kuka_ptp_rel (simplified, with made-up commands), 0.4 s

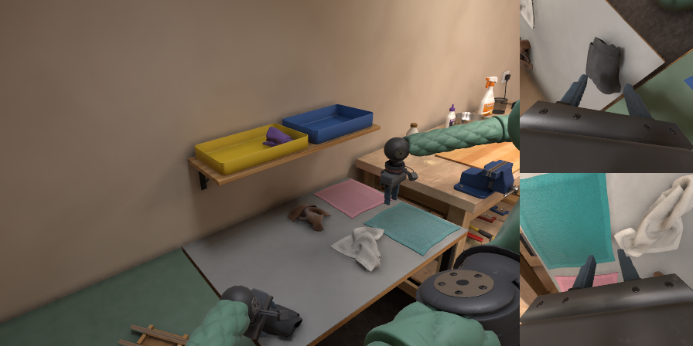R joints 101 69 -109 124 88 -81 49, 620 -360 163, 0 0 -100, -9 100 0, 40. L joints 68 87 -91 136 83 -41 71, 515 317 86, 25 -52 -81, -35 74 -58, 65. Torso joints 654. Camera -49 678 856, 75 -50 -43, -57 -82 -6

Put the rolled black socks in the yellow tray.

R: PTP_REL {A1 -0.08, A2 -0.02, A3 -0.05, A4 -0.02, A5 -0.09, A6 0.10, A7 0.00}
R: GRIP(40.8)
L: PTP_REL {A1 6.08, A2 -9.11, A3 -1.01, A4 0.00, A5 -5.68, A6 -19.64, A7 12.06}
L: GRIP(85.5)
SET_torso({t1 1.2})
